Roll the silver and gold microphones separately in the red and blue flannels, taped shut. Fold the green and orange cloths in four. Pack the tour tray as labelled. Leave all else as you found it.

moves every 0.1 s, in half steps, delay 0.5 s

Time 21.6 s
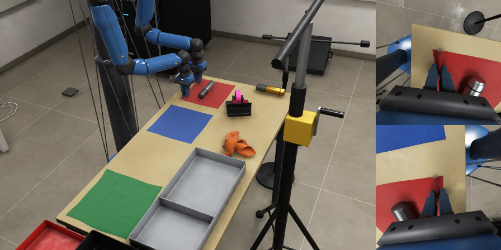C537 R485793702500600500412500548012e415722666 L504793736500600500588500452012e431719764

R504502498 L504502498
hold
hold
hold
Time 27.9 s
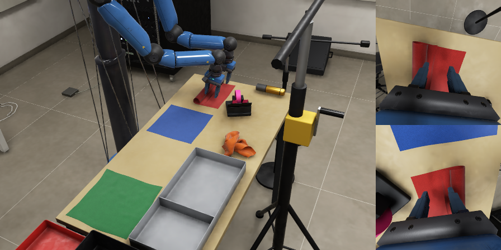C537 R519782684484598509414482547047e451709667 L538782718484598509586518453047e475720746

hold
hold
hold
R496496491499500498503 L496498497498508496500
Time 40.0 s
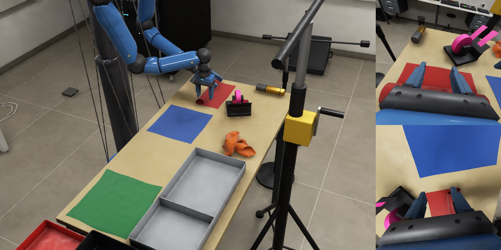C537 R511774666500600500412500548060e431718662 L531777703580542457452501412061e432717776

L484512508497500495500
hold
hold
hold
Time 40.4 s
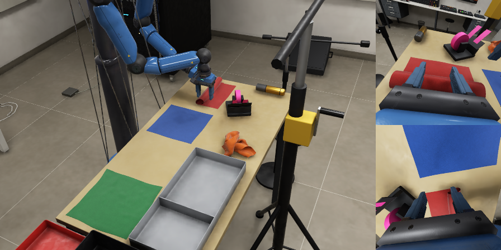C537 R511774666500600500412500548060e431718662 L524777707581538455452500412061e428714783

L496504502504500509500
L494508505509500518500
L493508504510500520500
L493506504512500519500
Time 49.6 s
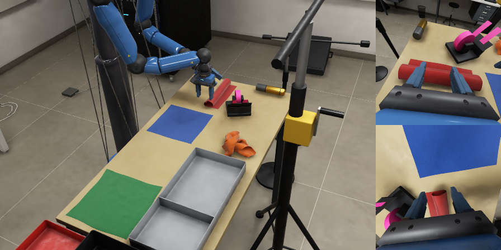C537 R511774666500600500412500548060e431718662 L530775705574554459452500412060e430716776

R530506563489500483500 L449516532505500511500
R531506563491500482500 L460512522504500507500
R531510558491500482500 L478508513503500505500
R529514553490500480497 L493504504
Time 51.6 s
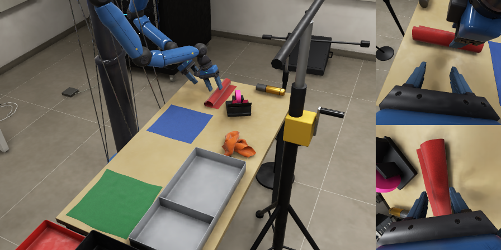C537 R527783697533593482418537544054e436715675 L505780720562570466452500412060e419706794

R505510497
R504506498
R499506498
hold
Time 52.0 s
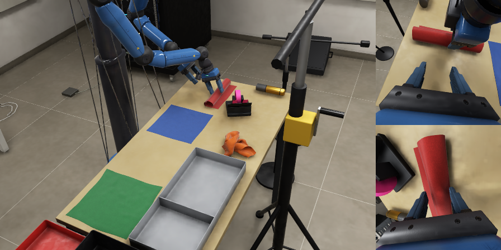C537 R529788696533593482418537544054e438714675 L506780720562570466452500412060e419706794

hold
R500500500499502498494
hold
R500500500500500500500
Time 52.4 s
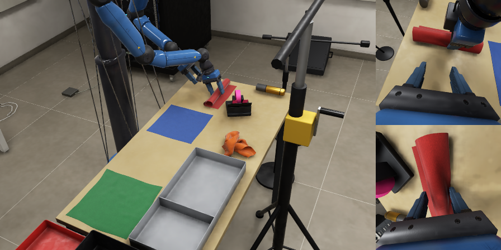C537 R529790696533593482418537544054e440714676 L505780720562570466452500412060e419706794

hold
R502500499500500500494
hold
R500500500500500500494
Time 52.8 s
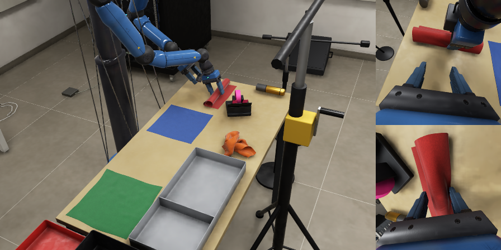C537 R529790696533593482419538545054e439714676 L505780720562570466452500412060e419706794

hold
R500500500500500500494
hold
hold
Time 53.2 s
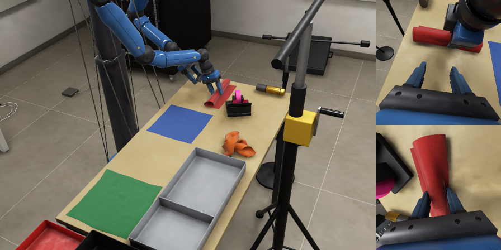C537 R529790696533593482419537545042e439714676 L505780720562570466452500412060e419706794

hold
R498498501502500504500
R496494502504500509500
R495494503509500513500
R495494503510500515500
R493494504508500516500
R490496507508500516500
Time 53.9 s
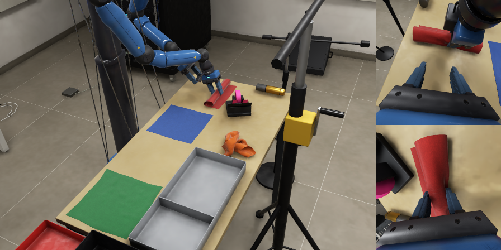C537 R529790696533593482419537544039e439714676 L505780720562570466452500412060e419706794

R486498507509500518500
R486496507512500519500
R484496508512500519500
R482498509510500520500
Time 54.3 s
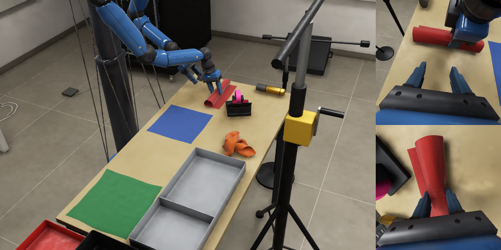C537 R528789696524596487416527546038e442713675 L506780720562570466452500412060e419706794

R482496509510500520500
R482498509513500521500
R482498509513500521500
R482498509511500521500
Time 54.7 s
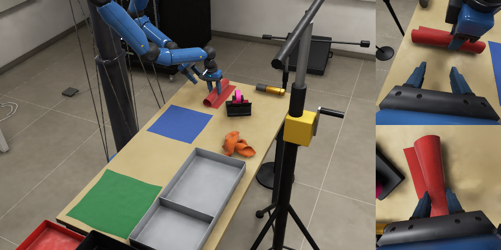C537 R526789698513599493413514547038e446711675 L505780720562570466452500412060e419706794

R482496509511500521500
R480498510513500521500
R480500510513500522500
R482500509512500523500
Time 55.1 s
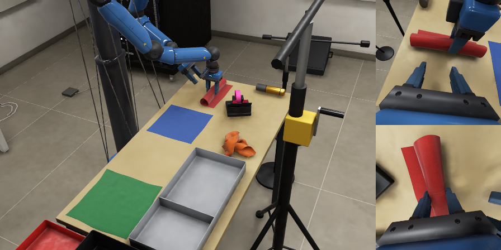C537 R522789700495600503412494548038e451708675 L505780720562570466452500412060e419706794

R484498508511500521500
R484498508511500517500
R489498505507500510500
R495498503503500505500e547442510
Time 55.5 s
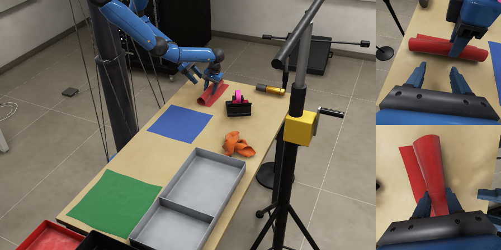C537 R518788702481598511414478547038e457703675 L506780720562570466452500412060e419706794

R496498500
R496496500501500502500e507494501
Re492514497
hold
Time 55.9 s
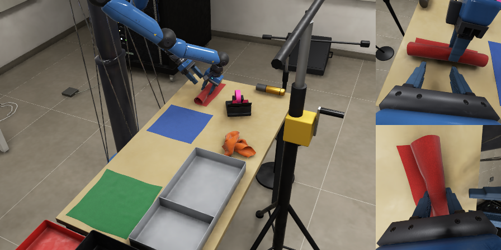C537 R514789704464591520420459544038e468694676 L506781720562570466452500412060e419706794

hold
R498502501496500497500e474534497
R496504502496500496500e448560495
R494506501496500493500
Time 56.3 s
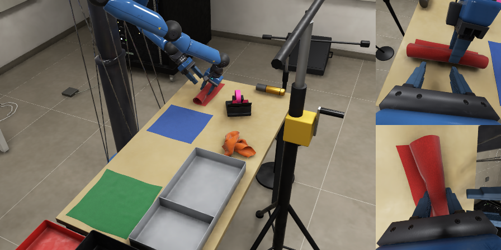C537 R513789704461590522421456543038e474687677 L506781720562570466452500412060e419706794

R494504501497500495510
R494504501496500497508
hold
hold
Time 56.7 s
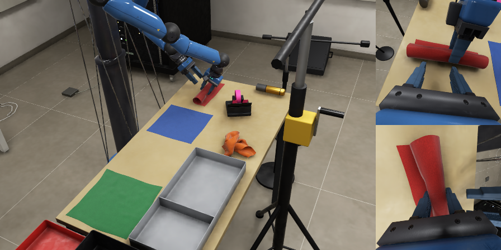C537 R513789704462590521421457543038e471690677 L506781720562570466452500412060e419706794

hold
hold
R500498500500498500506
R502494499
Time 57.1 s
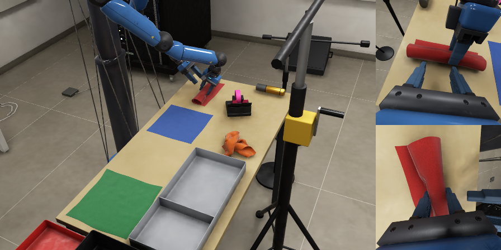C537 R512790704466592519419461545038e463699676 L505780720562570466452500412060e419706794

R504490498500500500507
R504484496
R505476493498500496500
R505468484496500491500
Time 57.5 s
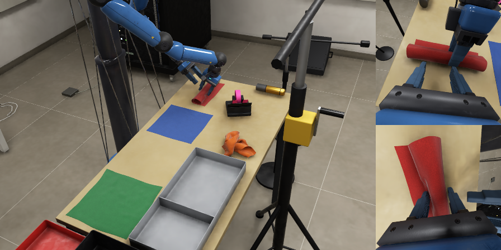C537 R511790705466592518419461545046e463699676 L506781720562570466452500412060e419706794

R501462475494500487500
R498460465492500484500
R496464457490500480500
R496474448489500483500
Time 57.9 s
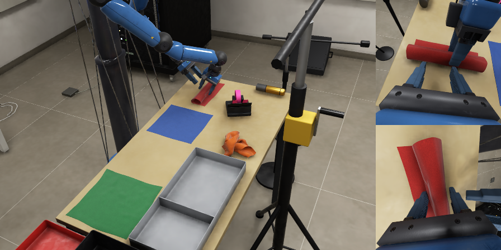C537 R512788704466592518419461544053e462699675 L505780720562570466452500412060e419706794

R497484441491500487500
R497488437493500486500
R497488432493500486500
R494490431492500488500
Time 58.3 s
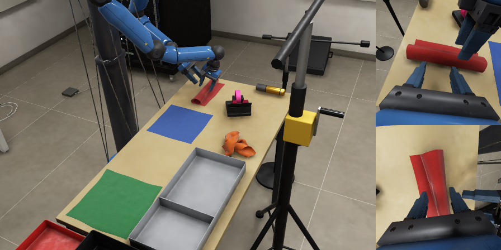C537 R513780699475596514416471546053e452708672 L505780720562570466452500412060e419706794

R494490431492500488497
R495492436495500489500
R496494444496500491500
R497496454495500494500
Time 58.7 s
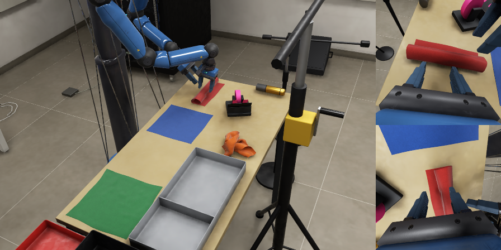C537 R512775686487599507413485547053e441714667 L505780720562570466452500412060e419706794

R498498465496500496500
R497500481
hold
R500498500
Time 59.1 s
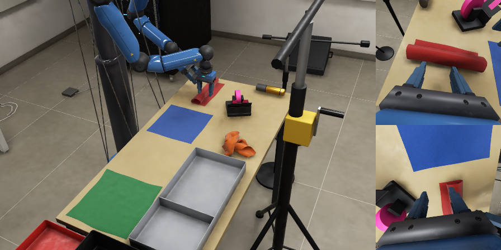C537 R511773671496600502412495548050e434717663 L505780720562570466452500412060e419706794

hold
L501500497
L506512486
L513524473
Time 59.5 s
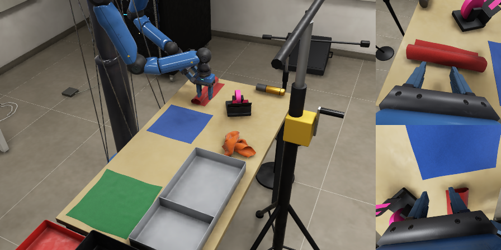C537 R510773663500600500412500548050e431718661 L505780720562570466452500412060e419706794

L515526468
L514524470
L511516481
L506508490
L504504494
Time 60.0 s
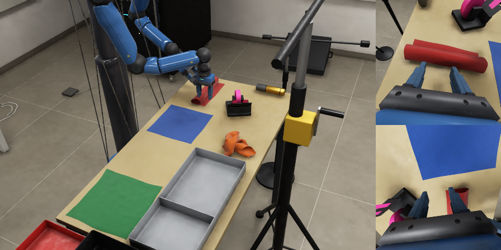C537 R510772663500600500412500548050e431718661 L506782718562570466452500412060e421707793

L504502496
L507500496
L511498495
L514496493
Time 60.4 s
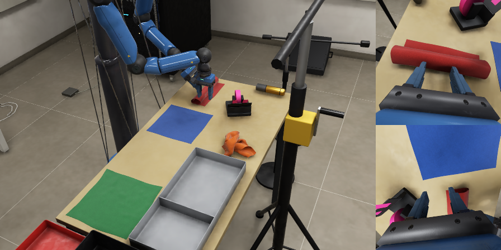C537 R511772663500600500412500548050e431718661 L509787713562570466452500412060e428711790

L516494492
R500500500 L515492490
L513492491
L514492493
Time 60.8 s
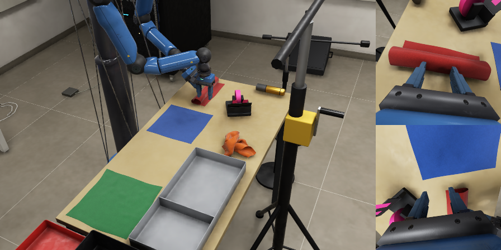C537 R510772663500600500412500548050e431718661 L510787712562570466452500412060e428712788

L516492492
L515494490
L514494493
L514492493
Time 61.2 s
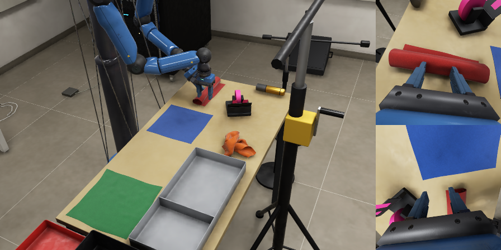C537 R510772663500600500412500548050e431718661 L514786710562570466452500412060e429713785

L513492491
L513494491
L516496492
L516496492
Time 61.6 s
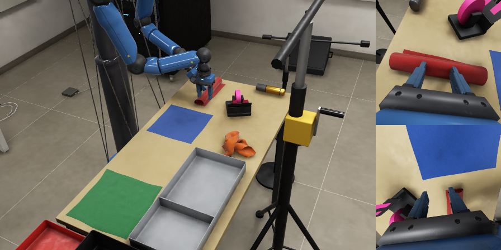C537 R510772663500600500412500548050e431718661 L517784708562570466452500412060e429714783

L516498492
L516498492
L514500493
L514502493
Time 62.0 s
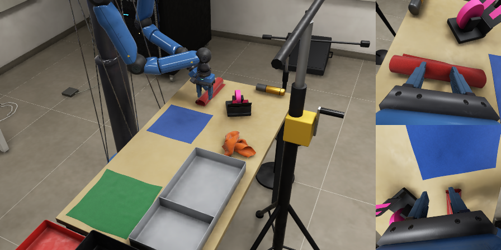C537 R510772663500600500412500548050e431718661 L520783706562570466452500412060e430715780

L514502493
L511502495
hold
hold
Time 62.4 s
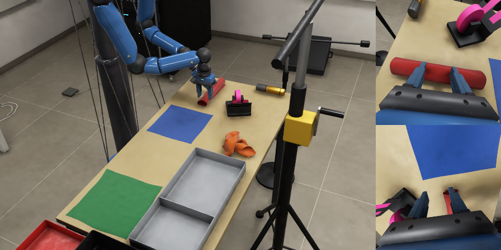C537 R510772663500600500412500548050e431718661 L524782705562570466452500412060e432717777

hold
L501492497
L500484496
L495488498502500504500
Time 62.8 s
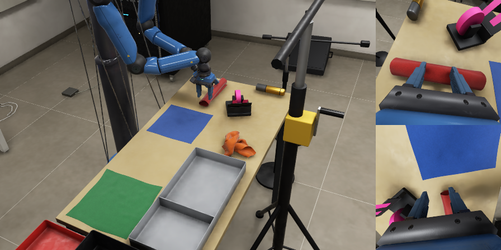C537 R510772663500600500412500548050e431718661 L526782703562570466452500412060e433718775

L487498506504500507500
L482502509504500509500
L480506510506500508500
L482510509507500510500
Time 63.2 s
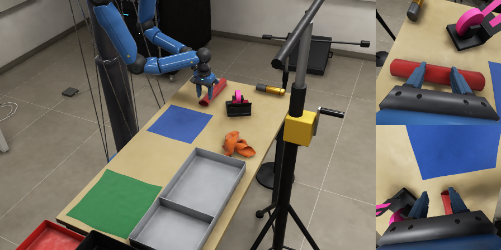C537 R510772663500600500412500548050e431718661 L526781703562570466452500412060e433718775

L485514510505500511500
L488516508504500509500
L489518505504500507500
L494510501
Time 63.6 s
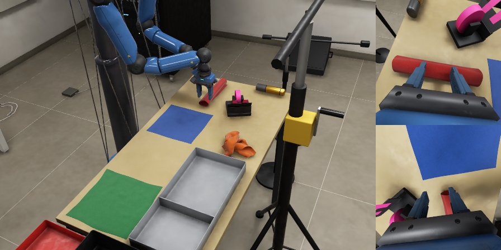C537 R510772663500600500412500548050e431718661 L524780704558575468452500412060e433717776

L498502501501500502500
hold
hold
L502506499
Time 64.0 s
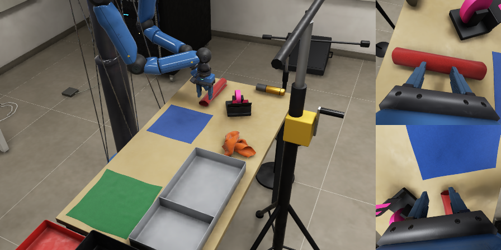C537 R510772663500600500412500548050e431718661 L520784706553580471452500412060e433717776

L505510497
L509504496
L514498493
L516494492
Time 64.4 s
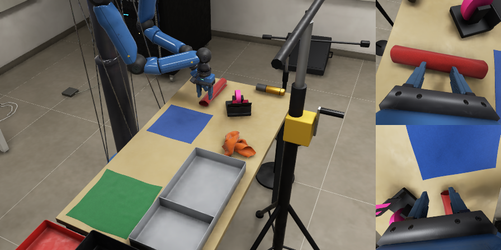C537 R510772663500600500412500548050e431718661 L520785706552581472452500412060e433717776

L515494490
L513494491
L514494493
L516494492
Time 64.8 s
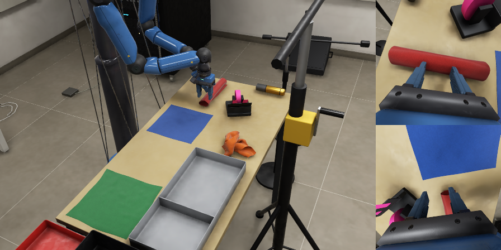C537 R510772663500600500412500548050e431718661 L521786705552581472452500412060e434718775

L518494491
L516496492
L515496490
L515496490
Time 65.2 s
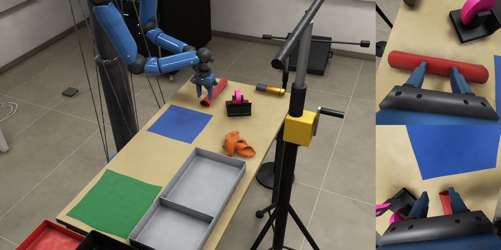C537 R510772663500600500412500548050e431718661 L524785704552581472452500412060e436719772

L518496491
L518498491
L516498492
L516500492
